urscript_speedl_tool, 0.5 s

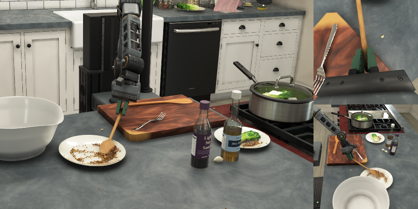R -103 649 1750, -17 86 -47, -98 -14 11, 11. Camera 1638, 2 33 94, 100 -5 0

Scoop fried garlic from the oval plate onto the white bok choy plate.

speedl(in_tool([0.001, -0.002, -0.001, 0.07, 0.01, 0.06]), a=5)
rq_move(255)
